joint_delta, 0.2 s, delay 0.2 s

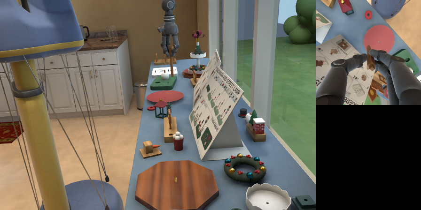R joints 102 43 -115 120 -71 -1 68, 642 -213 295, 0 0 -100, -13 99 0, 2, tips 0 -13 176, 15 11 177, -15 12 177. Torso joints 911. Base. Camera -183 -1573 570, 43 83 -35, 87 -49 -8

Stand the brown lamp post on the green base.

R469395521452509495573498t500516492i500487495m500486494
